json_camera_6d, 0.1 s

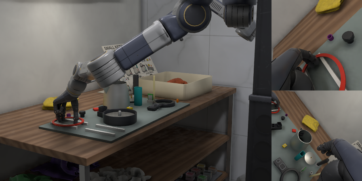R 149 -238 1819, 1 98 19, -98 -3 18, 96, tips 15 -12 123, 21 106 124, 4 106 125, -13 107 122, -28 104 102. L -270 119 1592, -1 98 20, 76 13 -64, 69, tips 15 -5 124, 23 -89 126, 6 -89 125, -10 -41 66, -21 -39 60. Base. Camera 456, -1 -98 -20
{"right": {"position": [0.149, -0.238, 1.819], "rotation": [-0.183, 0.192, -0.964, -0.983, -0.028, 0.181], "gripper": 0.096, "thumb": [0.015, -0.012, 0.123], "index": [0.021, 0.106, 0.124], "middle": [0.004, 0.106, 0.125], "ring": [-0.013, 0.107, 0.122], "little": [-0.028, 0.104, 0.102]}, "left": {"position": [-0.270, 0.119, 1.592], "rotation": [0.654, -0.146, 0.742, 0.757, 0.134, -0.640], "gripper": 0.069, "thumb": [0.015, -0.005, 0.124], "index": [0.023, -0.089, 0.126], "middle": [0.006, -0.089, 0.125], "ring": [-0.010, -0.041, 0.066], "little": [-0.021, -0.039, 0.060]}, "base": [0.000, 0.000, 0.000]}

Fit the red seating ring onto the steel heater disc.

{"right": {"position": [0.149, -0.238, 1.820], "rotation": [-0.183, 0.192, -0.964, -0.983, -0.028, 0.181], "gripper": 0.096, "thumb": [0.015, -0.012, 0.123], "index": [0.021, 0.106, 0.124], "middle": [0.004, 0.106, 0.125], "ring": [-0.013, 0.107, 0.122], "little": [-0.028, 0.104, 0.102]}, "left": {"position": [-0.270, 0.118, 1.592], "rotation": [0.653, -0.146, 0.743, 0.757, 0.136, -0.639], "gripper": 0.068, "thumb": [0.015, -0.005, 0.124], "index": [0.023, -0.089, 0.126], "middle": [0.006, -0.089, 0.125], "ring": [-0.010, -0.041, 0.066], "little": [-0.021, -0.039, 0.059]}, "base": [0.000, 0.000, 0.000]}
